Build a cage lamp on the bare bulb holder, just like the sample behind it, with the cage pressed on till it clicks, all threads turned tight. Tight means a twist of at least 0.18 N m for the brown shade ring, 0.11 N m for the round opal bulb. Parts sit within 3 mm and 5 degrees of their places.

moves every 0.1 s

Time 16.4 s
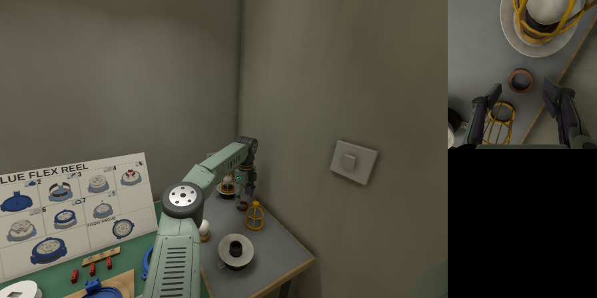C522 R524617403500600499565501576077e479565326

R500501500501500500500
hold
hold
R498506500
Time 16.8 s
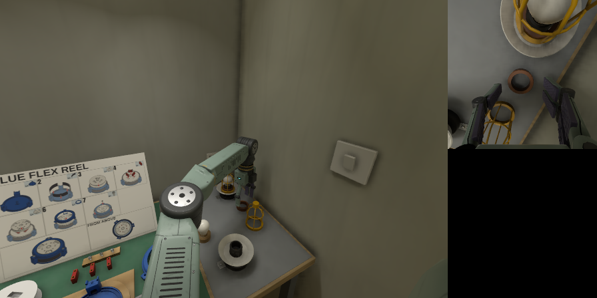C522 R524617403500600500565500576077e478565326

R496512499
R497514499
R498512499
R500507499
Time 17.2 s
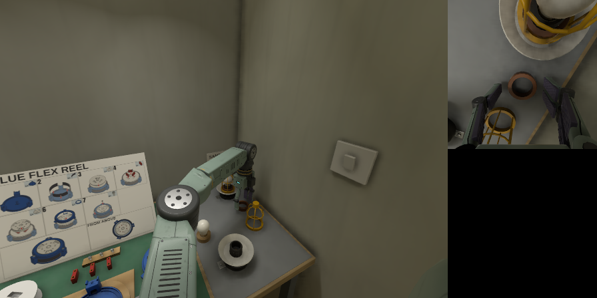C522 R523622403500600500565500576077e476567326

hold
hold
R500500500500500500473
hold
hold
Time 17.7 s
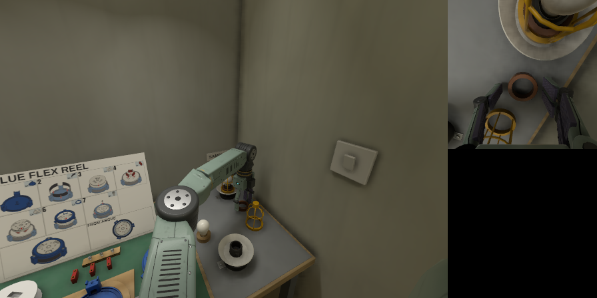C522 R523623403500600500565500576071e475567326

hold
hold
hold
hold
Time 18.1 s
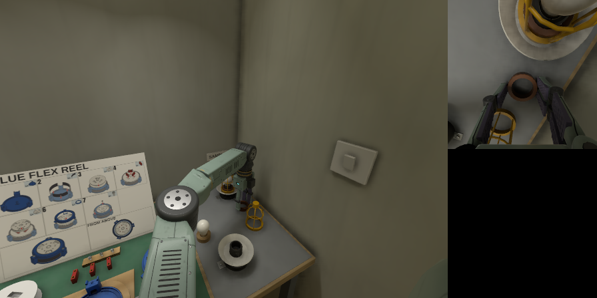C522 R523623403500600500565500576054e475567326

R500500500500500500494
hold
hold
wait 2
R500495500500499500500
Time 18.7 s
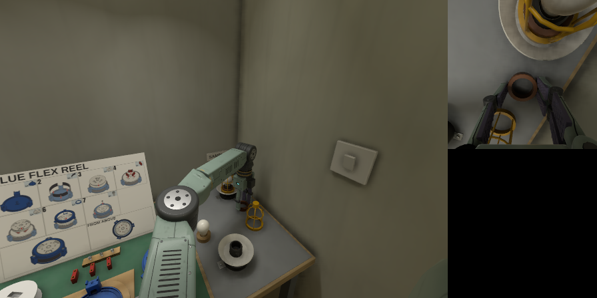C522 R523623403500600500565500576054e475567326

R499489499500496500500
R493478492500491500500
R485471483500487500500
R478472472500485500500
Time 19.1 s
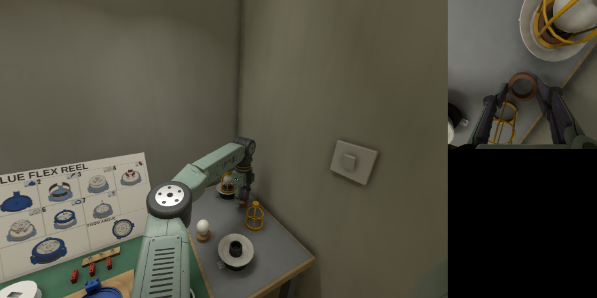C522 R520615399500600501555500583054e470562323

R475478465499485499500
R476484461499485499500
R479487458498484500500
R483489454498483500500e463488475
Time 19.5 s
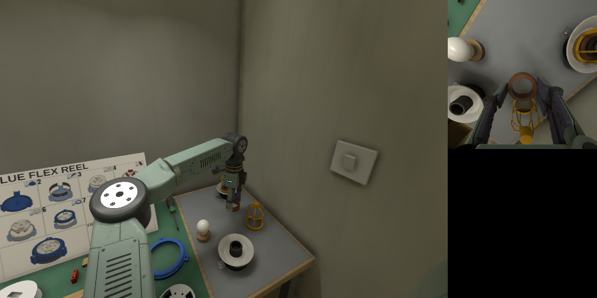C522 R510607382500600501534499594054e451554313

R489492453499484500500
R495495451499484500500
R500496451498484500500e477496481
R506499452498484500500e480505486
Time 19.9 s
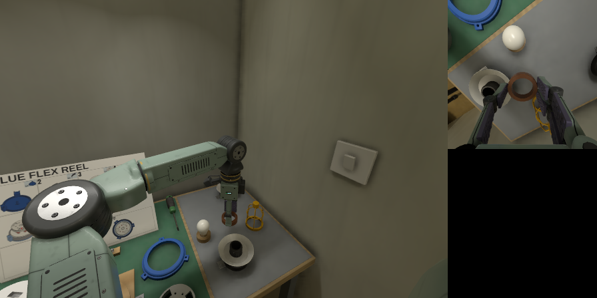C522 R507604361500600501510499599054e438550303

R509502455499485500500e486501488
R510504463499487500500
R509505471499490499500
R505506483499494499500
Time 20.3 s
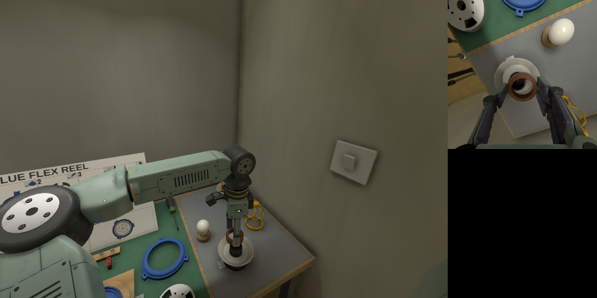C522 R511605345500600501491499600054e434549298

R502505494
R501503499499499500500
hold
hold
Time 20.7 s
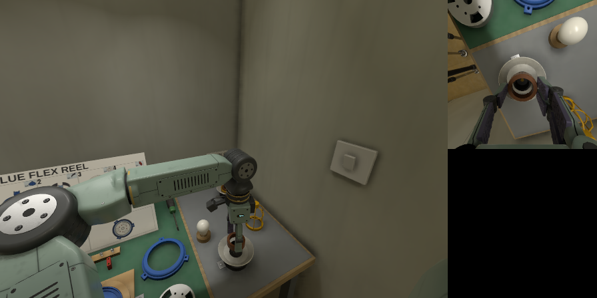C522 R511607343500600500488500599054e433549298

hold
R500503500
R500506500
R500510500
R500513500
